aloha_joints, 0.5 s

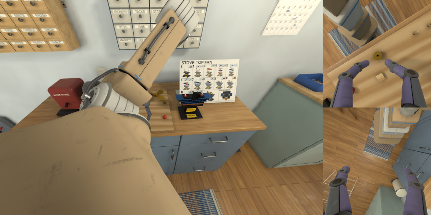R joints 134 26 -94 120 -84 41 94, 295 -181 255, 0 0 -100, 0 100 0, 126, tips 0 -74 146, 0 74 147. L joints 126 19 111 128 41 22 75, 122 495 67, -20 -16 -97, -65 76 0, 37, tips 0 27 146, 0 -27 147. Torso joints 539. Base. Head 65 42. Camera 53 77 520, 31 67 -67, 91 -42 0
[2.192, 0.336, 1.941, 2.230, 0.716, 0.385, 1.317, 0.29, 0.000, 0.027, 0.146, 0.000, -0.027, 0.147, 2.336, 0.461, -1.644, 2.088, -1.458, 0.714, 1.644, 1.00, 0.000, -0.074, 0.146, 0.000, 0.074, 0.147, 0.539, 0.000, 0.000, 0.000, 1.134, 0.735]

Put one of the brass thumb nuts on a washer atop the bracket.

[2.101, 0.400, 2.021, 2.234, 0.707, 0.266, 1.305, 0.29, 0.000, 0.027, 0.147, 0.000, -0.027, 0.147, 2.336, 0.462, -1.644, 2.087, -1.458, 0.714, 1.644, 1.00, 0.000, -0.074, 0.146, 0.000, 0.074, 0.147, 0.539, 0.000, 0.000, 0.000, 1.134, 0.735]
